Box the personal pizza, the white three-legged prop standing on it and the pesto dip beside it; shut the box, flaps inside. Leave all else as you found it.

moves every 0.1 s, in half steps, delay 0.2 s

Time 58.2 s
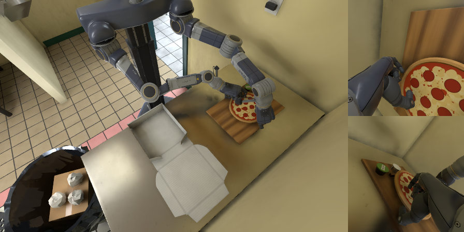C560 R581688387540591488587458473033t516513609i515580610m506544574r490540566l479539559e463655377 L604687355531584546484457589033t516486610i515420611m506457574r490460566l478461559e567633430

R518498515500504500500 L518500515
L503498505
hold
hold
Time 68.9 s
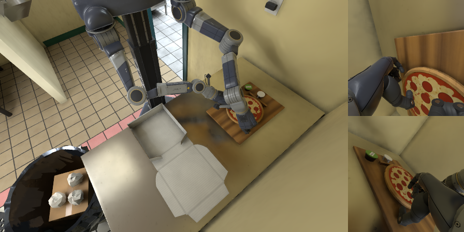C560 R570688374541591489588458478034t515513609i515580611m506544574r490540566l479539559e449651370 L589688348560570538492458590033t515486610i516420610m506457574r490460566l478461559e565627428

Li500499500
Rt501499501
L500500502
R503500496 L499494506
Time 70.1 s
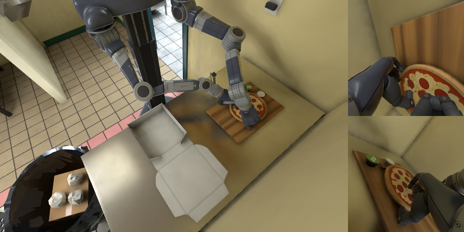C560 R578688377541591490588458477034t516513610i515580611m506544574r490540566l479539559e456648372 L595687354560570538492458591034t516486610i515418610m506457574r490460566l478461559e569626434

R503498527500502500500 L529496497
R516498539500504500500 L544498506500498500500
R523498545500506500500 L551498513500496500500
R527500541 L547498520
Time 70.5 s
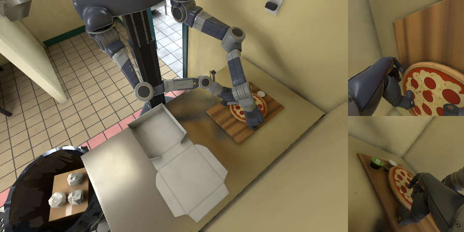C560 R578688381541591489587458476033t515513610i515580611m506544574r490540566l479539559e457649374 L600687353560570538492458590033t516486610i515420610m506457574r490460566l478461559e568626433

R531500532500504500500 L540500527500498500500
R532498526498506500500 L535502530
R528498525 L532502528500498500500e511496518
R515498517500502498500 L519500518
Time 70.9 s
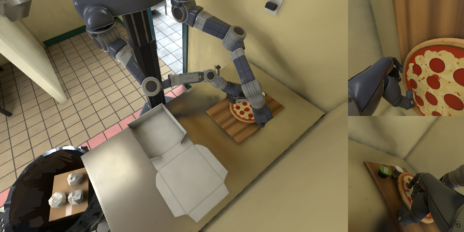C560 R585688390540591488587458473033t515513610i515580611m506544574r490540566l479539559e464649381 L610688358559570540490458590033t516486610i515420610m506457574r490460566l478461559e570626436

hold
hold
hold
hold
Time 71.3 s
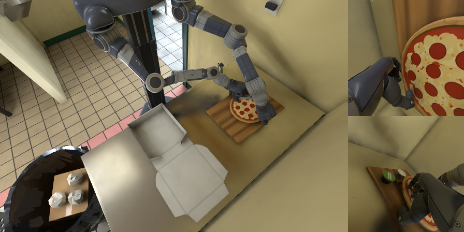C560 R589688393540591487586458472033t515514610i515580611m506544574r490540566l479539559e469647385 L614688361559570540489458590033t516486610i515420610m506457574r490460566l478461559e572626439

hold
L497498504
L497498504
hold
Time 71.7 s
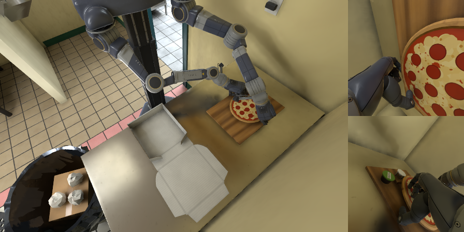C560 R589688392540591487586458472033t515513610i515580611m506544574r490540566l479539559e469647385 L614688361559570540489458590033t516486610i515420610m506457574r490460566l478461559e572626439

hold
R501500496 L493500507
R504500490 L490500512
R504500490 L490500512
R503500492 L490498510
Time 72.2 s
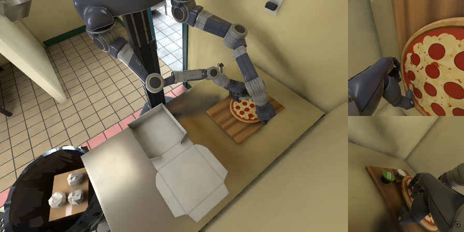C560 R589688392540591487586458472033t515514610i515580611m506544574r490540566l479539559e469647385 L614688361559570540489458590033t515486610i515420610m506457574r490460566l478461559e572626440

R504500490 L490498510
R504500490t500500499 L490500510
R503500492t499500499 L493500507
hold
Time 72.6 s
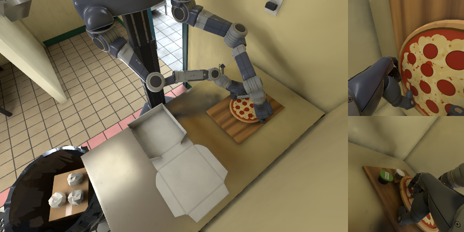C560 R590688390540591487586458472034t516513610i515580611m506544574r490540566l479539559e470646385 L612688363559570540489458590034t515486610i515419611m506456574r490460566l478461559e573627442

hold
Ri500500499
Rt499501500 L495498503
R499500496 L493498507
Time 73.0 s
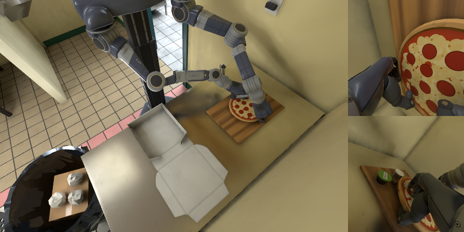C560 R591688389540591487586458472034t516513609i515580611m506544574r490540566l479539559e471646386 L612688364559570540489458590034t515486610i515419611m506456574r490460566l478461559e574627443

R501498492 L492498509
Rt498501500 Li501503499
Li501504499
Rt497502500 Li501505499
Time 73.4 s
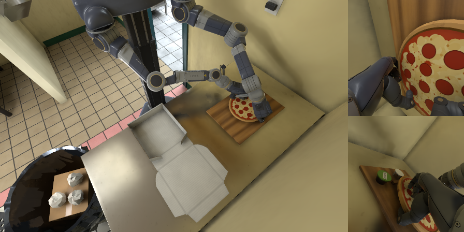C560 R591688389540591487586458472034t517512609i515580610m506544574r490540566l479539559e471645386 L611688365559570540489458590035t515486610i515417611m506456574r490460566l478461559e574627444

Li501505499
R499498496t496502500 L495498505i501506499
R499492496i500500501 L495490505m499500499
R499482496t496503500 L495480503i501506499
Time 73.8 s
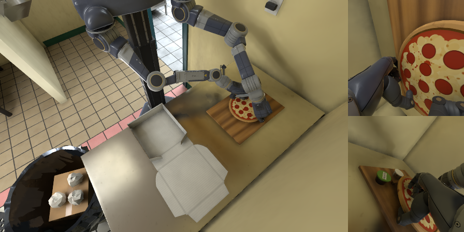C560 R591688389540591487586458471034t517512609i515580610m506544574r490540566l479539559e471645386 L611688365559570540489458590035t516486610i515417611m506456575r490460566l478461559e574627444

R499470496t496503500e504482489 L495470503i501507499
R499462496t495503499 L493462503m500501500
R499458496 L493458503
R499454496 L495454503
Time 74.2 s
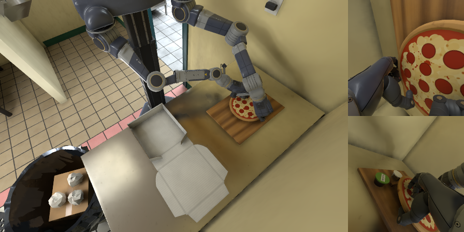C560 R592685389541590487586457471034t516512610i515580611m506544574r490540566l479539559e471644385 L611685365559570540489458590035t516486610i515418611m506456574r490460566l478461559e575625444

R499452496 L495452503i501507498
R498456498 L493456503i500507498
R496470497 L493470503
Rt498502500 L495488503i500507498
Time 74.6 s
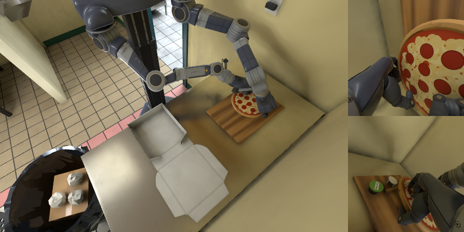C560 R592676389541590487586457471033t515514609i515580611m506544574r490540566l479539559e471641382 L611676365559570540489458590034t515486610i516418611m506457574r490460566l478461559e576622444

Lm500499501
Rt499501500 Li501508498
B500499500
Rt500501500 B501493503
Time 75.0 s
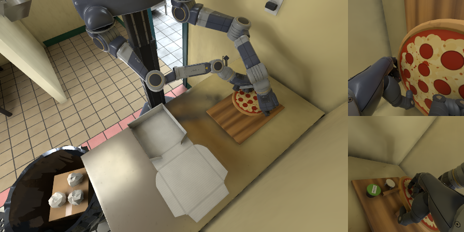C560 R591673389541590487586457471033t514514609i515581611m506544574r490540566l479539559e471640382 L611672365559570540489458590034t515486610i515419610m506457574r490460566l478461559e576620445

B502480507
Ri500499499 L492494501500500498500i500507498 B502466511
B503455513
L485492495 B504447516
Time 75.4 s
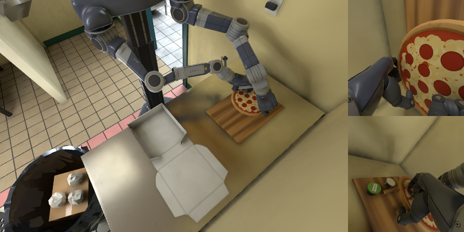C560 R589673388541591487586458473033t516513609i515581611m506544574r490540566l479539559e469640379 L609673365557571541488458590033t515486610i516420610m506457574r490460566l478461559e573620443

B505442518
Li500506499 B505442518
Rt499501500 B505446517
Li500505499 B504453515
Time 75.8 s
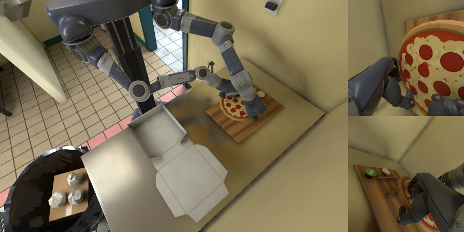C560 R573673381542590489587457476033t516513609i515580610m506544574r490540566l479539559e454640367 L594672359556570544483458589033t515486610i515421610m506457574r490460566l478461559e555620436

Ri500500501 Lm499499501 B503462512
Rt499501499 B502474508
Li500504499 B501488504
hold
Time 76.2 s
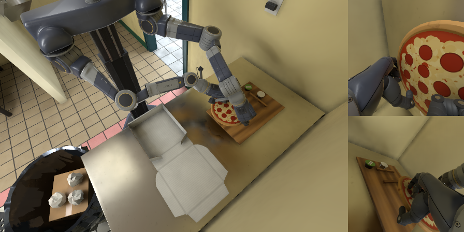C560 R559673374542590492588457481033t516513609i515580610m506544574r490540566l479539559e442640355 L580672352554570547479457588033t515486610i516421610m506456574r490460566l478461559e539620429

Rt499501500
Li499504499
R496496497 Li499503499
Rt499500500i499501500
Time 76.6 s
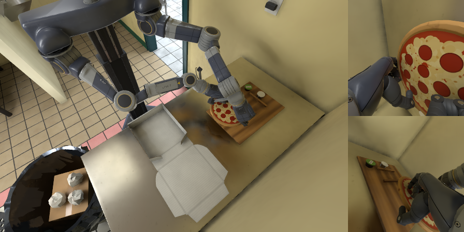C560 R559673374542590491588457481033t517514609i515580610m506544574r490540566l479539559e440640353 L580673353554570547479458588033t515486610i516421610m506456575r490460566l478461559e537620428

hold
hold
hold
Li499503499m500501500
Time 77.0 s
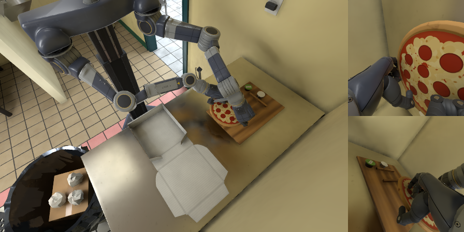C560 R558673373542590492588457481034t517513609i515581610m506544574r490540566l479539559e440640353 L580672352554570547479457588033t515486610i516420610m506456575r490460566l478461559e537620428

hold
hold
Lm500500499
Ri499499500
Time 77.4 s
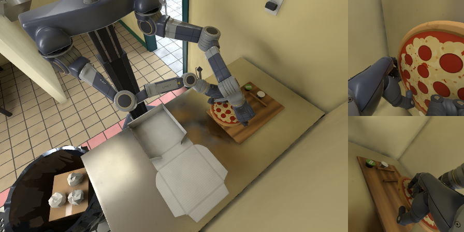C560 R559673374542590492588457481034t517513609i515581610m506544574r490540566l479539559e440640353 L580673353554570547479458588033t515486610i515420610m506456575r490460566l478461559e537620428

Li499502499
R489496496 L488494500
R457492489i500499500 L457492489
R426490479500502502500i500500501 L423490478498504500500
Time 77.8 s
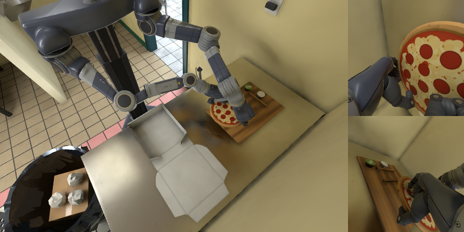C560 R558673373542590492588457481034t517513609i515580610m506544574r490540566l479539559e440640353 L580673353554570547479457588033t515486610i515421610m506456574r490460566l478461559e537620428

R411490472i500501500 L407488472
R409490472500502500500i500501500e435530454 L407490474500502498500e491496470
R411492472t500501500i500500499e432528458 L409494474i499501500e488494465
R411494474e429530467 L409494476500502500500e484500463
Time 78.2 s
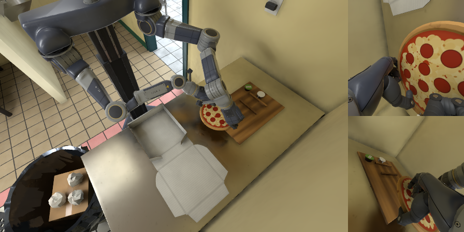C560 R546671369542590491588457480034t517513609i515580611m506544574r490540566l479539559e430647345 L567671348555570545480458589033t515486610i515420610m506456574r490460566l478461559e536621425

R409496472500502502500e424530473 L405496475500504502500e481502458
R405498471e419528478 L401498473e476502453
R404498471e416528483 L401498473500504500500i499502499m500501500e472504449
R406496469500502502500t498501500e412526491 L401498473e470504448
